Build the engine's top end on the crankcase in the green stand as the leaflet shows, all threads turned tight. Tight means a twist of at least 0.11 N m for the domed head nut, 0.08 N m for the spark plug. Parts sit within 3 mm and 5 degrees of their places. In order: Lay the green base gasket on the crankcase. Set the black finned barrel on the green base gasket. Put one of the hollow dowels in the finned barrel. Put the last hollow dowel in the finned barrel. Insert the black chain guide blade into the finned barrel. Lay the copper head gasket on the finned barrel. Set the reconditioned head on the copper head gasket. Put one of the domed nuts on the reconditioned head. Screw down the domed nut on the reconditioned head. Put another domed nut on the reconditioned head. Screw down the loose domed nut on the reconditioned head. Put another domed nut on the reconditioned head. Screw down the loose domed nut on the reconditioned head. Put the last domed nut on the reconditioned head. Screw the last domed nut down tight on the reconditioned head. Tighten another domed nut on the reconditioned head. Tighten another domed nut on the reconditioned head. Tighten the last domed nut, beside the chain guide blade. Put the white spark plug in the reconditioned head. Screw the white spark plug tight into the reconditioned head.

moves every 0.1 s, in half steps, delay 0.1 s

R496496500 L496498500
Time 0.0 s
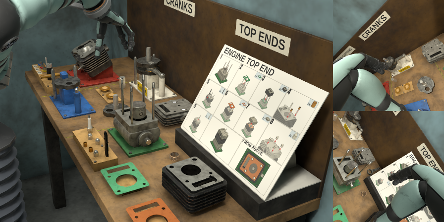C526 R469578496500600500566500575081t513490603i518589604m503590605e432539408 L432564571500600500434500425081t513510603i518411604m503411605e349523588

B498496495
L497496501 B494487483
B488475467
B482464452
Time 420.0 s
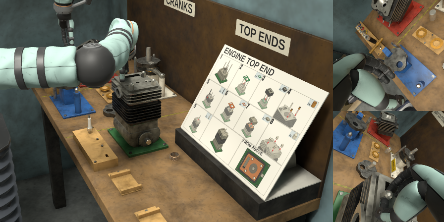C526 R469620554500600501498499600006t515525591i515550592m506537562e463573457 L419606601519591462542458419032t513484605i520439605m505438605e352541623

Rt501510496i502491494m500500498
Rt502517491i503485489m500500497
Rt502518490i504484488
R498496496500506500500t502519490i503482488m500500497
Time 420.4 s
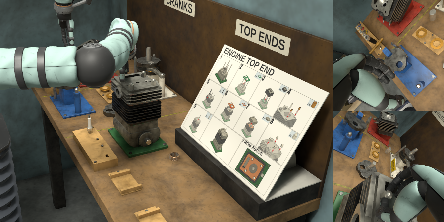C526 R469620554500600500498500600004t515527590i516549591m506537560e463573457 L419606602519591462542458419032t513484605i520439605m505438605e352541623

R498496496498536499500
R498498496498566499500m500500497
R498498496500580500500
R498498496502584501500
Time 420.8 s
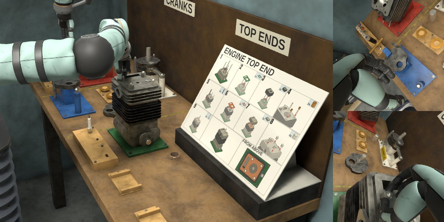C526 R469620554500600499532500595004t514527590i516549592m506537556e462568457 L419606602519591462542458419032t513484605i520439605m505438605e352541623

R498498496500584500500t504518489m500500498
R499498494500578500500
R499498494501550498500
Rm500501498
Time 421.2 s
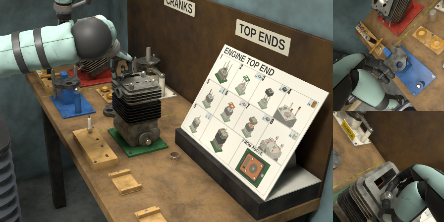C526 R469620553500600500580500560004t511527590i516549592m506537554e460560466 L419606602519591462542458419032t513484605i520439605m505438605e352541623

hold
hold
R499498494500520500500t507519488
R499498494500536500500
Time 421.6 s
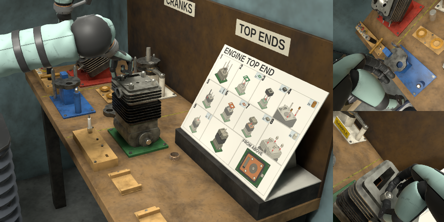C526 R469620553500600501582500558004t511527591i516549592m506538553e460560466 L419606602519591462542458419032t513484605i520439605m505438605e352541623

R498498496500528500500
hold
hold
hold
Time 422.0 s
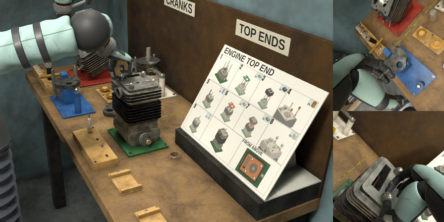C526 R468620553500600501590499544004t510527591i516549592m506538553e459558470 L419606602519591462542458419032t513484605i520439605m505438605e352541623

R499496497500500500500
hold
Rt509519488
hold
Rt508517490i502484489
Rt504508496i501493496
Rt500499500i500501500
hold
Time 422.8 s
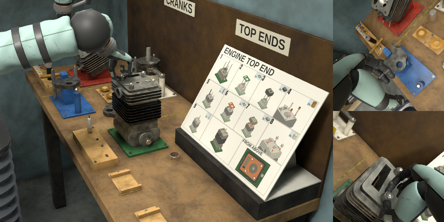C526 R469620553500600501589499545004t510527591i517549592m506538553e459558470 L419606602519591462542458419032t513484605i520439605m505438605e352541623

Rt500498500i500502500
Rt500497500i500503500
Rt500495500i499505500
Rt502494500i499507499m500499504
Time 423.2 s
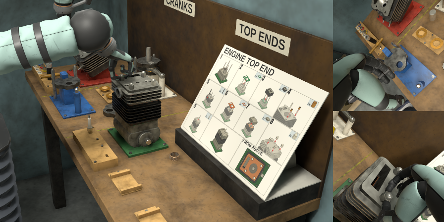C526 R469620553500600501590499544009t510524591i517552592m506538553e459558470 L419606602519591462542458419032t513484605i520439605m505438605e352541623

R498498496t503497500i498505500m500500505
Rt503500500i498503500m500500505
Ri499501500m500500505
R499486497t502501500
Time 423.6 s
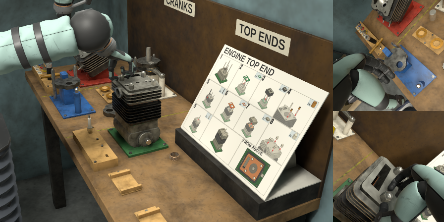C526 R469620553500600501590499544015t513520591i514558592m506538558e459558470 L419606602519591462542458419032t513484605i520439605m505438605e352541623

R499470497m500499504
R499456497
R498448499499500502500
R498452499
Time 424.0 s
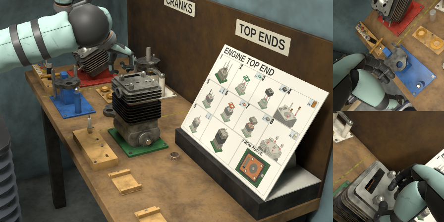C526 R469613553500600500590500544014t514521591i514558592m506537562e459555469 L419606602519591462542458419032t513484605i520439605m505438605e352541623

R498464496
R499478497
hold
hold
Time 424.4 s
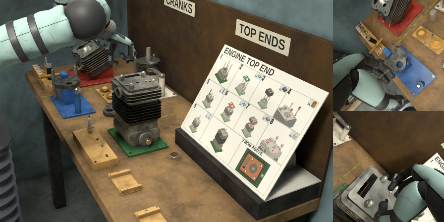C526 R469607553500600500590500544014t514521591i514558592m506537562e457551469 L419606602519591462542458419032t513484605i520439605m505438605e352541623

R497498498
hold
Ri500500501
Rt500497505i500505507m499500507
Rt500486512i501517513m499505523
Rt501476513i502526511m499527538
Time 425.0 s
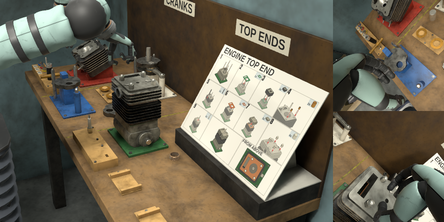C526 R469607553500600500590500544017t514519594i514561597m505536567e457551469 L419606602519591462542458419032t513484605i520439605m505438605e352541623

Rt501474507i505523504m501546533
Rt498482501m503542519
Ri502504499m500529505
Rt498496499i502502500m500515500
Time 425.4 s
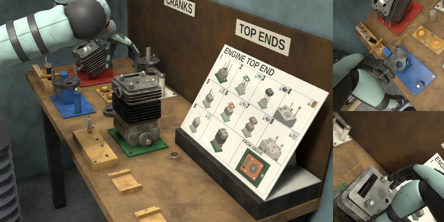C526 R469607553500600500590500544079t514492604i519587605m506579606e457551469 L419606602519591462542458419032t513484605i520439605m505438605e352541623

Ri501501500
hold
Rt500501500i500499500m500499500
R495498497t500512503i500494502m500493501
R490500496500498500500t500503501i500497501m500496500
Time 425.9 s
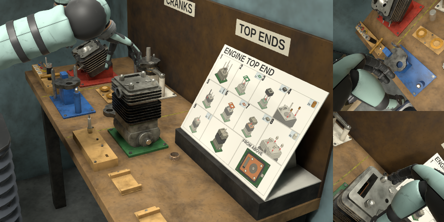C526 R469607553500600500590500544081t513490603i520589604m506589605e457551469 L419606602519591462542458419032t513484605i520439605m505438605e352541623

R489500495500496500500t500503501i500496501m500496500
R490500496t500507501i500496501
R489500498501498498500t500499500i500502499m500499500
R489500498501496498500t500502500i500500499m500496500
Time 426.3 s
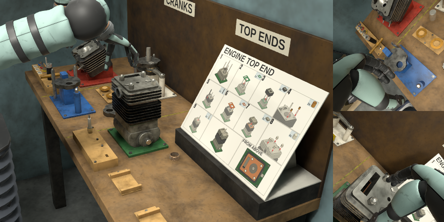C526 R467608553500600500589500546074t513496605i520581607m506584606e458551468 L419606602519591462542458419032t513484605i520439605m505438605e352541623

R489500495500496500500t500500499i500496499m500496500
R489502495t500507499i500495498m500496499
R488502497500496500500t500508499m500495500
R488502497t500507499i501495499m500495500
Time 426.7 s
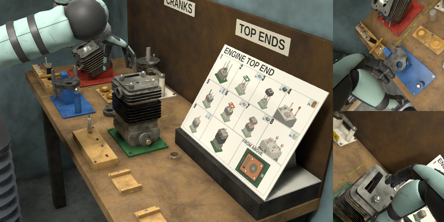C526 R465609553500600500588500548065t513500606i519576607m506580605e458551468 L419606602519591462542458419032t513484605i520439605m505438605e352541623

R489500495500496500500t500503500m500495500
R489500495500496500500t500504500i500494500m500495500
R488502497500496500500t500504500i500495500m500495500
R488502497500496500500t500508500i500495500m500492500
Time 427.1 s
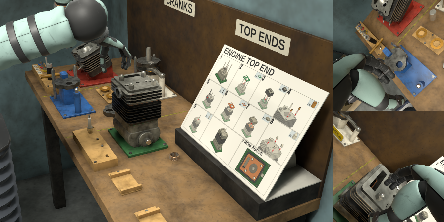C526 R462610552500600500586500551053t513506605i520571605m506574605e458552468 L419606602519591462542458419032t513484605i520439605m505438605e352541623

R486504496500496500500t500503500i500495500m500495500
R483504497500494500500t500504500i500495500m500495500
R479508496500492500500t500503500i500495500m500495500
R471520494500488500500t500504500i500496500m500495500
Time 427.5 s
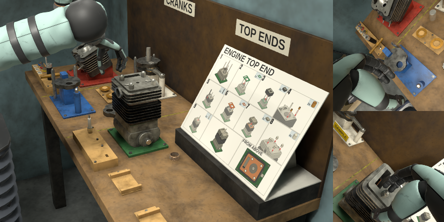C526 R459611552500600500584500554041t513512605i520564605m506567605e458552468 L419606602519591462542458419032t513484605i520439605m505438605e352541623

R458546492500480500500t500504500m500495500
R450570492500472500500i500498500m500499500
R452582493502468501500t501512498i499493499m500494499
R458586492502468501500t500501500i500499500m500499500
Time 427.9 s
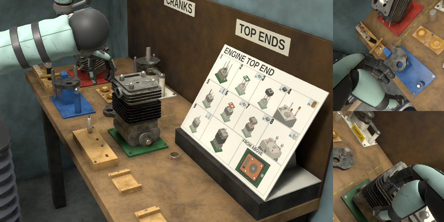C526 R451621551501600500575500566032t513516605i520560605m505561605e460559468 L419606602519591462542458419032t513484605i520439605m505438605e352541623

R462582493500470500500t499500500i500501500
R468570494500474500500t499497500
R477550495500482500500i500502500
R484530495500490500500t500499500
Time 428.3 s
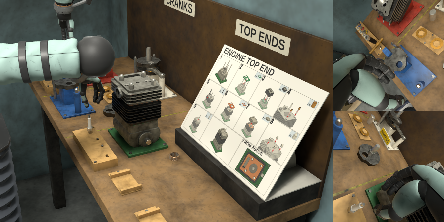C526 R442641550501600500557500582028t513519604i520559605m505560605e462575467 L419606602519591462542458419032t513484605i520439605m505438605e352541623

R492512497
hold
hold
R498512499501500503500
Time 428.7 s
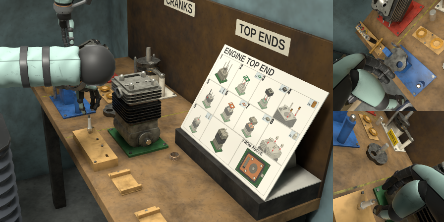C526 R441644550501600500555500584029t512518604i520560605m505560605e462577467 L419606602519591462542458419032t513484605i520439605m505438605e352541623

R498528499
R498536499
R497538498e497526505
R498542496e497528505
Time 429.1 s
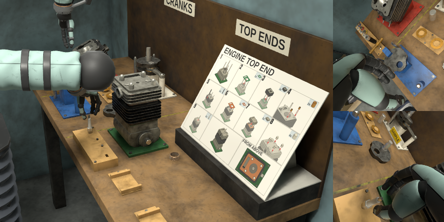C526 R441649550499600500555500584029t512518604i520560605m505560605e461581467 L419606602519591462542458419032t513484605i520439605m505438605e352541623

R498540499
R498536499
R499528497
R499516497
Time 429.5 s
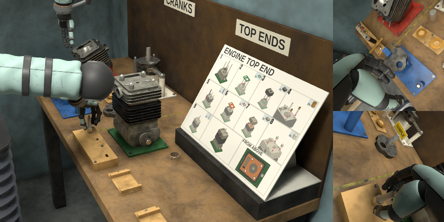C526 R441659550500600500555500584029t512518604i520560605m505560605e461588468 L419606602519591462542458419032t513484605i520439605m505438605e352541623

hold
hold
Rt500503500i500498500m500497500
Rt500508500i500492500m500492500
Rt500512500i500489500m500488500
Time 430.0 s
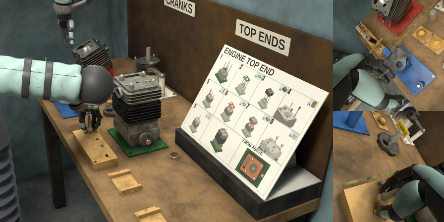C526 R441661550500600500555500584028t512519604i520560605m505560605e460589468 L419606602519591462542458419032t513484605i520439605m505438605e352541623

Rt500502500i500499500m500499500
Rt501506498i500497499m500497498
Rt501510497i499496498m500496498
Rt501511497i499494498m500494498
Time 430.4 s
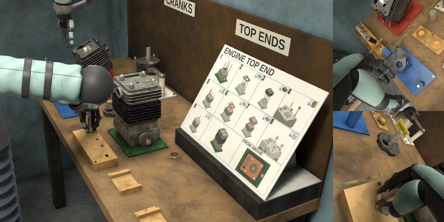C526 R441661550500600500555500584015t513526604i520554605m506553605e460589468 L419606602519591462542458419032t513484605i520439605m505438605e352541623

hold
Ri499494499
hold
hold
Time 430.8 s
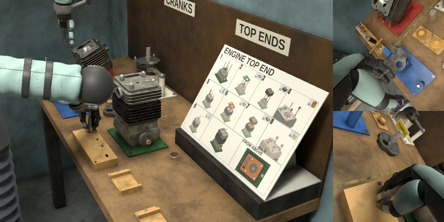C526 R441661550500600500555500584010t512529604i520552605m506550604e460589468 L419606602519591462542458419032t513484605i520439605m505438605e352541623

R498472499500498500500
R499446497500496500500
R507430497500484500500
R515424498500472500500
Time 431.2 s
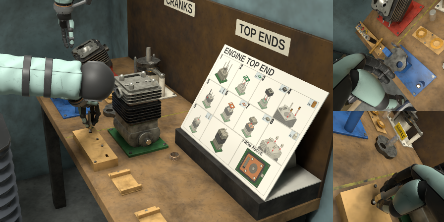C526 R441656550500600500553500585010t512529604i520552605m506550604e461585467 L419606602519591462542458419032t513484605i520439605m505438605e352541623

R518424497500466500500e505428473
R521428497500462500500e501428477
R520430498500462500500
R520430498500464500500
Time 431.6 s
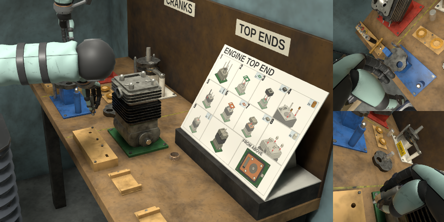C526 R445640550500600500531500595010t512529604i520552605m506550604e462570462 L419606602519591462542458419032t513484605i520439605m505438605e352541623

R520428498500462500500
R520428498500462500500
R520430498500464500500
R521430497500462500500
